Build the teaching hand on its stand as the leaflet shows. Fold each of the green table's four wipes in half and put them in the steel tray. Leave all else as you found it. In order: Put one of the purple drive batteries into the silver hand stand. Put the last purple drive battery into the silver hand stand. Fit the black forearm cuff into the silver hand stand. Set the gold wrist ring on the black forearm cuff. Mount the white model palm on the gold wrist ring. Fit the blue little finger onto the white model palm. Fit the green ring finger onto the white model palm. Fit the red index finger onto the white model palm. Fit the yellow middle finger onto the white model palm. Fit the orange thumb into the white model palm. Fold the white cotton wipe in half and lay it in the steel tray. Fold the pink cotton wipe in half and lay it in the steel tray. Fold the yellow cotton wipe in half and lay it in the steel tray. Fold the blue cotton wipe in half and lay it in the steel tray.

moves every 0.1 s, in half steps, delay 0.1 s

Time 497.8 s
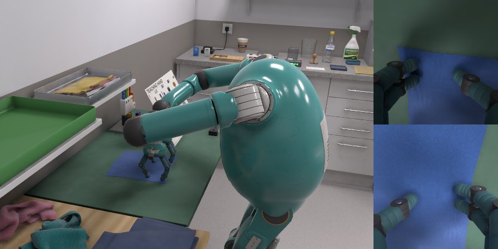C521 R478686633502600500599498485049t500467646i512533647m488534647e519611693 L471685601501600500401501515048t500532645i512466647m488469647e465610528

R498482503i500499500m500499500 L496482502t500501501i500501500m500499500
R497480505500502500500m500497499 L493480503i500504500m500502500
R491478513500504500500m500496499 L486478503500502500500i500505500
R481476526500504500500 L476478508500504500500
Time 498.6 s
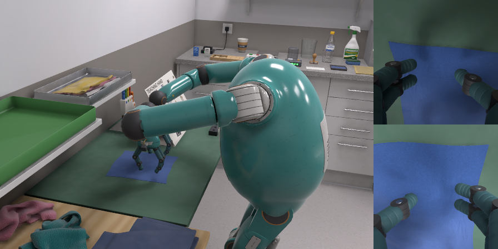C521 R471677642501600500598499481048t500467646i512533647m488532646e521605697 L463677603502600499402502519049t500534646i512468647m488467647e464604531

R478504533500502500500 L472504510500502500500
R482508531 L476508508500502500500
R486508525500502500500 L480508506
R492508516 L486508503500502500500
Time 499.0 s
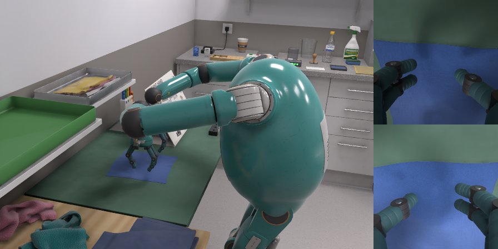C521 R467678649501600499598499480048t500467646i512533647m488532646e521605698 L457677605502600499402502520049t500534646i512468647m488468647e464605533

R493506510 L492506502
hold
hold
L500500500
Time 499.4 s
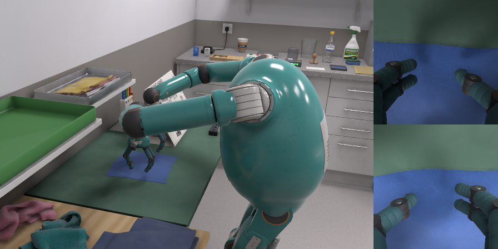C521 R466679651501600499598499479048t500467646i512533647m488532646e522605698 L455678606502600499402502521049t500534646i512468647m488468647e464605534

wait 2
R501508498 L500508500
R501514498501500498500 L500514500
R503518499 L500518500502498501500
R500516500 L500516500
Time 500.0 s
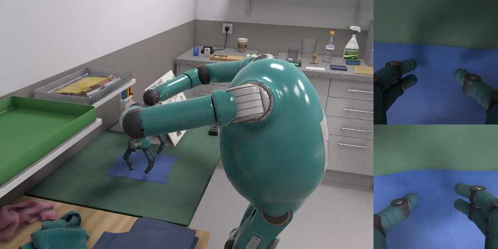C521 R466681650502600500598498479048t500467646i512533647m488532646e521606697 L455681606501600500402501520049t500534646i512468647m488468647e464606534

R500516500 L500516500
R501514498 L499514502
R503510499 L500510500
L500504500
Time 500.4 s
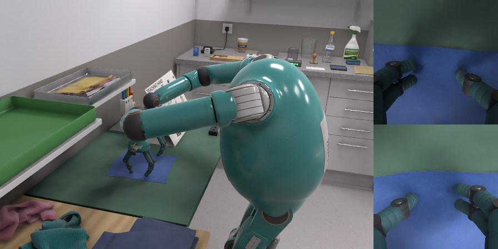C521 R466684650502600500598498479048t500467646i512533647m488532646e521608697 L455684606501600500402501520049t500534646i512468647m488468647e465608534

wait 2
R500502500 L500502500
R500506500 L500506500
R500510500 L500510500
R500510500 L500510500
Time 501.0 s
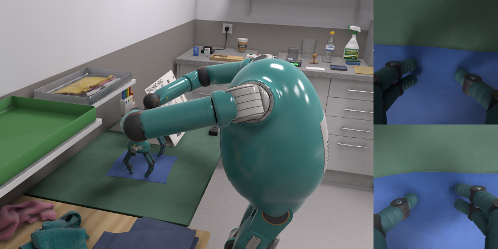C521 R466685650502600500598498479048t500467646i512533647m488532646e521608696 L455684606501600500402501520049t500534646i512468647m488468647e465608534

R500508500 L502508501
R500508500 L503510499
R500510500 L503510499
Ri500499499
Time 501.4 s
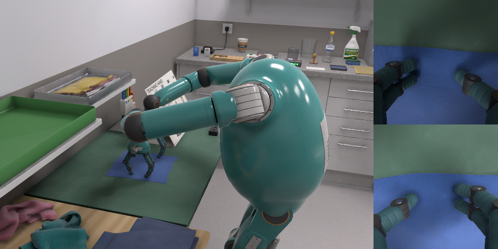C521 R466686650502600500598498479048t500467646i512533647m488532646e521609696 L455685606500600500402500520049t500533645i512468646m488468647e465609534

R500510500
hold
R500508500i500498500
Rt500499499
hold
R500506500t500499500m500499501 L502506501
Rt500504501i500495501m500496501 Lt500495500i500505500m500505500
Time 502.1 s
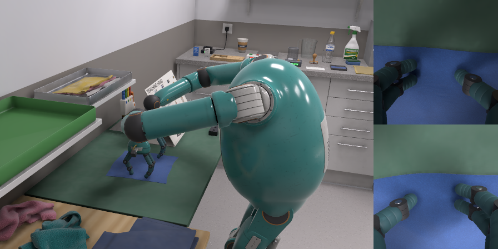C521 R466686650502600500598498479049t500466645i512533646m488532646e521609696 L455685606500600500402500520049t500533645i512468646m488468647e465609534

hold
Rt500505500m500495500 Lm500505500
Rt500506500i500494500m500494500 L503508499t500500499i500505500m500505500
R498506499 Lt500501500i500505500m500505500
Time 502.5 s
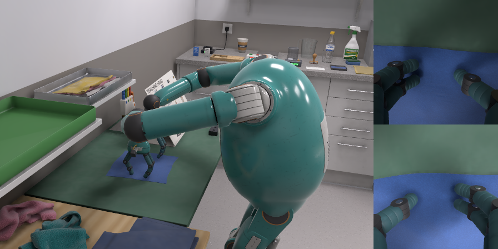C521 R466686650502600500598498479046t500468646i512532647m488531647e521609696 L455685606500600500402500520044t500532646i512471646m488473647e465609534

Rt500506500i500499500m500494500 Lm500505500
Rt500506499m500494499 Li500505500m500505500
R500508500t500506499m500494499 Lm500505500
Rt500506499 L500510500i500505500m500505500
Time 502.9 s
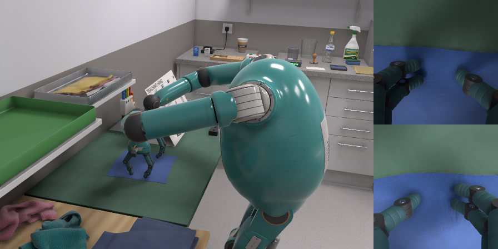C521 R466686650502600500598498479039t500473646i512532647m488527647e521609696 L455685606501600500402501520042t500534645i512473647m488478647e465609534

Rt500505500 Li500505500m500505500
Rt500505500m500494500 L500508500i500501500m500505500
Rt500505500 Lm500505500
Rt500505500i500499500m500494500 Lm500506500
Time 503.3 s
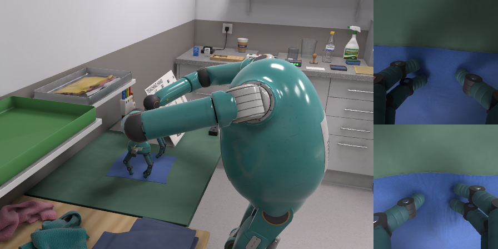C521 R466686650502600500598498479035t500477646i512532647m488525647e521609696 L455685606501600500402501520040t500534645i512473647m488483647e465609534

Rt500506500m500499500 Lm500506500
Rt500506500 Lm500502499
Rt500502499m500497499 Lt500487497i500509497m500510496
R500510500t500512495i500490498m500488497 Lt500476493i500518494m500518492
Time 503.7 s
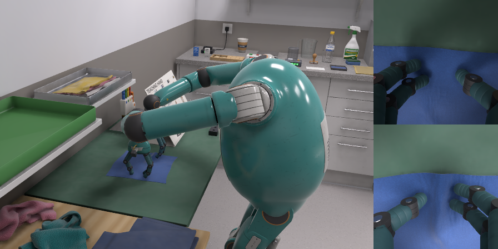C521 R466686650501600500598499479031t500480646i512531647m488526647e521609696 L455685606501600500402501520039t500534646i512474647m488484647e465609534

Rt500523489i500481495m500479493 Lt500469489i500523492m500522490
Rt500528485i500475492m500473490 L503506499t500475491i500519494m500518493
R497504501t500519489i500479493m500478492 L499504502t500485494i500514496m500513495
Rt500511495i500487496m500486495 Lt500490496i500509498m500512496
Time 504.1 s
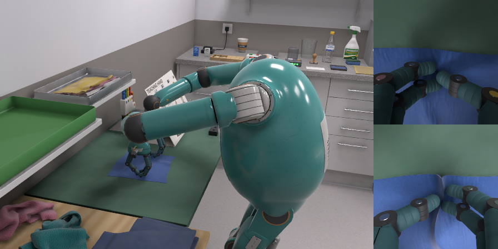C521 R466687650502600500598498479000t500501637i512514642m488511642e521609696 L455686606501600500402501520000t500507638i512497639m488502640e465609534

Rt500511495m500486495 L501500498t500509507i500492507m500494506
Rt500512494i500490497m500485495 Lt500509507i500492507m500494506
Rt500513493i500489496m500484494 Lt500506505i500495505m500497504
Rt500514492i500488495m500483493 Lt500501503i500499503
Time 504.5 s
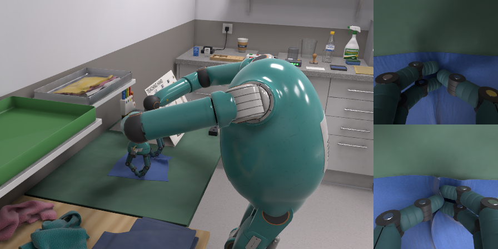C521 R466686650501600500598499479000t500501639i512513643m488510644e521609696 L455685606501600500402501520000t500512643i512494645m488500645e465609534

Ri500487495 Lt500499502i500501502m500500502
Rt500515492m500483492 L502506501i500494502m500488502
Rm500482492 L503502499t500500501i500493501m500486500
Rt500515491 L503498499t500502501i500490501m500483500
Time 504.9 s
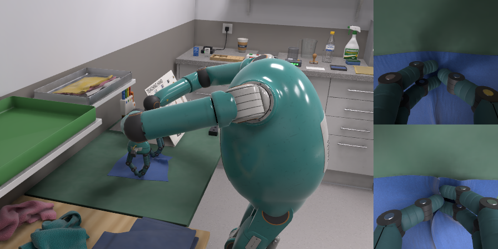C521 R466687650501600500598499479000t500501639i512512644m488510644e521609696 L455685606501600500402501520000t500511645i512494646m488497646e465609534

Rt500515491i500486494m500481492 L503494499t500506501i500488501m500486500
Ri500485494 L500492500t500506500i500493500m500495500
Rt500516490m500481491 L497492501t500508500i500494500m500496501
Lt500505500i500497500
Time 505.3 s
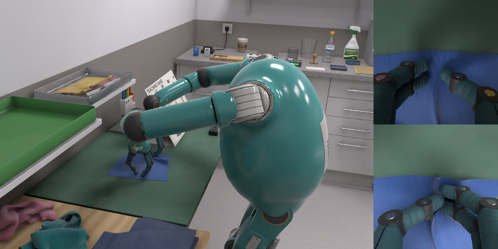C521 R466686650501600500598498479000t500501640i512512644m488510645e521609696 L455684606501600500402501520017t500517646i512483647m488482646e465608534

Rm500480491 L500500500t500507500i500494500m500494500
hold
hold
Ri500485493
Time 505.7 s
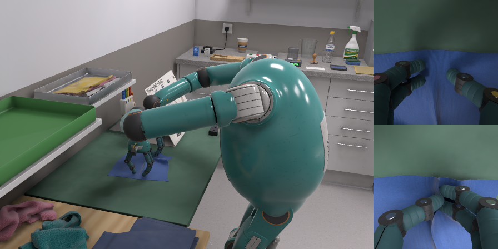C521 R466686650502600500598498479000t500501640i512512644m488510645e521609696 L455683606501600500402501520030t500524646i512477647m488477647e465608534

hold
Lt500504500i500496500m500495500
Lt500505500i500495500
L500502500
L500504500t500505500i500494500m500495500
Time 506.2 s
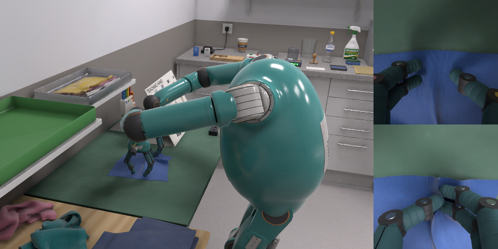C521 R466686650502600500598498479000t500501640i512512644m488509645e521609696 L455683606501600500402501520039t500529646i512473647m488473647e465608534

hold
hold
hold
hold
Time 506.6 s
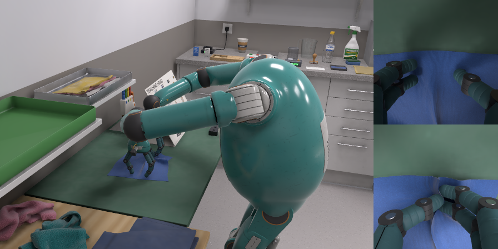C521 R466686650502600500598498479000t500501640i512512644m488509645e521609696 L455684606501600500402501520047t500532646i512468647m488469647e465608534

hold
L502504501500498500500t500502500i500499500m500498500
L506508502500494500500
L509510501500492500500m500499500
L509510504500494500500
Rt500517489 L508512503500496500500
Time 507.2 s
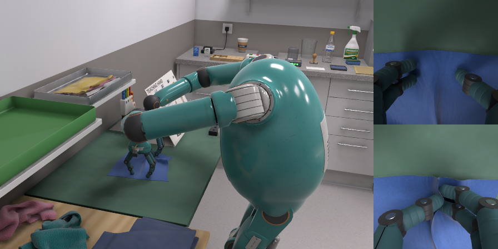C521 R466686650502600500598498479000t500501640i512512644m488509645e521609696 L456685606501600500401501516050t500535646i512467647m488467647e465609534

L506512502i500499500
Lt500498500
hold
L504510501
Li500498500
L503508502t500497499m500499500
hold
Li500497501
